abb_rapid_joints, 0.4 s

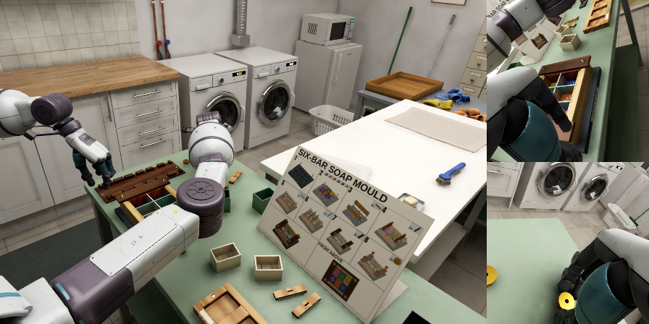R joints 127 7 -85 47 74 -58 21, 1038 96 22, 0 0 -100, 92 39 0, 23, tips 21 36 153, 34 79 155, 9 79 154. L joints 143 69 -88 128 111 -63 -11, 564 173 134, 0 0 -100, -35 94 0, 15, tips 22 -33 153, 23 -82 155, 9 -54 93. Torso joints 261. Base. Camera 116 -647 728, 72 46 -52, 56 -83 4
T_ROB_R: MoveAbsJ [127.1,6.5,-85.5,47.5,74.3,-58.3,21.1], vmax, fine, tool0;
T_ROB_R: g_MoveTo 23.3;
T_ROB_R: Set_thumb [21.4,35.6,153.0];
T_ROB_R: Set_index [33.6,79.2,154.8];
T_ROB_R: Set_middle [9.1,79.4,154.5];
T_ROB_L: MoveAbsJ [142.8,69.5,-88.0,128.3,111.0,-63.0,-10.7], vmax, fine, tool0;
T_ROB_L: g_MoveTo 14.6;
T_ROB_L: Set_thumb [21.7,-33.4,152.9];
T_ROB_L: Set_index [23.2,-82.4,154.9];
T_ROB_L: Set_middle [8.8,-54.2,92.9];
Set_torso [261.0];
Set_base [0.0,0.0,0.0];

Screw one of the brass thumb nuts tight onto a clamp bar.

T_ROB_R: MoveAbsJ [126.9,6.7,-85.4,47.7,74.2,-58.1,21.2], vmax, fine, tool0;
T_ROB_R: g_MoveTo 6.0;
T_ROB_R: Set_thumb [21.8,42.4,151.7];
T_ROB_R: Set_index [33.4,74.5,154.1];
T_ROB_R: Set_middle [9.1,76.4,154.2];
T_ROB_L: g_MoveTo 14.8;
T_ROB_L: Set_thumb [21.9,-33.1,153.0];
T_ROB_L: Set_index [23.1,-82.3,154.9];
T_ROB_L: Set_middle [8.8,-54.3,93.1];
